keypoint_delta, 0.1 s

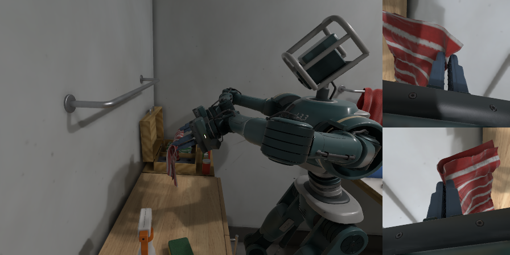R -24 293 899, -87 46 -15, 47 88 -2, 3. L -40 291 710, -89 46 4, -46 -89 2, 7. Base. Camera 585, 1 30 95, 100 -3 0

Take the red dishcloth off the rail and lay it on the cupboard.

R492523506498498500503506500 L493524505502505500498497500 B500500500
